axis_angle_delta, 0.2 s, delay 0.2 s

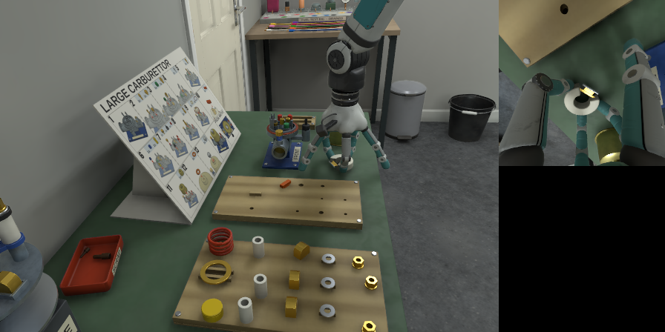R 504 -174 19, 0 1 -100, 40 -92 -1, 51, tips 0 -34 146, 95 -31 143, 20 27 146, -19 27 146, -97 -31 142. Base. Camera 298 615 492, 44 -74 -51, -88 -47 -7

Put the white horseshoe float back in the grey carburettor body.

position: 0.3 0.0 3.4; rotation: -0.01 0.01 -1.00 1.8; gripper: 3.7; thumb: 0.0 0.9 -0.3; index: -0.2 0.1 0.1; middle: -0.5 -0.6 -0.2; ring: 0.5 -0.7 -0.3; little: 0.5 0.2 0.2
base: 0.0 0.0 0.0
